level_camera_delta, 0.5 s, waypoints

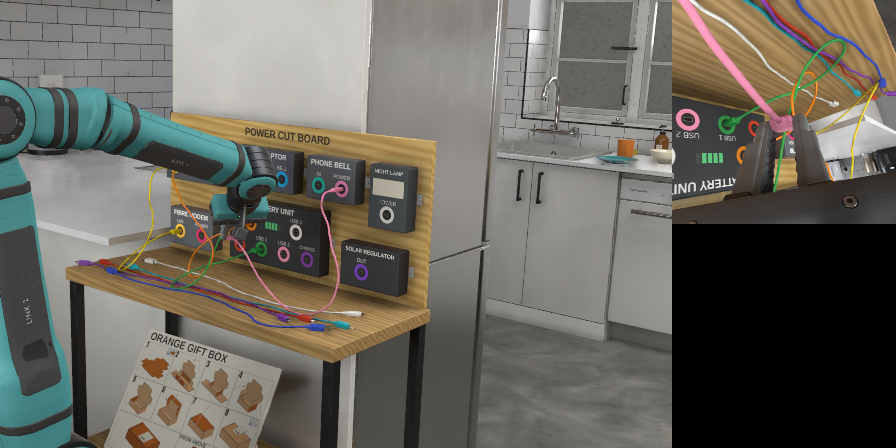R -211 398 1800, -27 69 67, -93 0 -37, 16. Camera 545, 1 20 98, 100 -4 0

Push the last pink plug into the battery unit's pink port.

R491478513499546499484
